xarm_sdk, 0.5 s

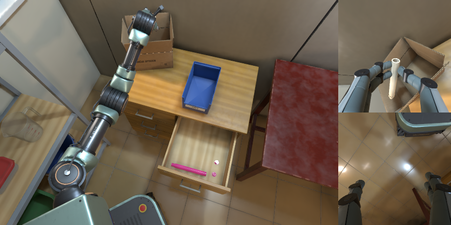R 432 -237 539, 0 0 -100, 0 100 0, 126, tips 0 -75 146, 12 74 147, -12 74 147. L 598 783 953, 37 71 -60, 31 -70 -64, 10, tips 0 15 145, 12 -13 146, -12 -13 146. Camera 330 12 1625, 17 40 -90, 89 -45 -4
right.set_servo_cartesian([432.3, -237.1, 538.8, -179.9, 0.0, 180.0])
right.set_gripper_position(850)
right.move_thumb(0.0, -74.9, 145.6)
right.move_index(11.5, 73.6, 146.7)
right.move_middle(-11.5, 73.6, 146.7)
left.set_servo_cartesian([598.4, 783.5, 953.2, -132.8, -28.5, -3.3])
left.set_gripper_position(70)
left.move_thumb(0.0, 14.6, 145.0)
left.move_index(11.5, -13.1, 146.4)
left.move_middle(-11.5, -12.6, 146.1)

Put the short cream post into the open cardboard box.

right.set_servo_cartesian([432.2, -236.9, 538.8, -180.0, 0.1, 180.0])
left.set_servo_cartesian([592.0, 793.3, 943.0, -136.3, -31.1, 0.0])
left.set_gripper_position(0)
left.move_thumb(0.0, 3.2, 139.7)
left.move_index(11.5, -2.4, 142.5)
left.move_middle(-11.5, -4.6, 142.3)
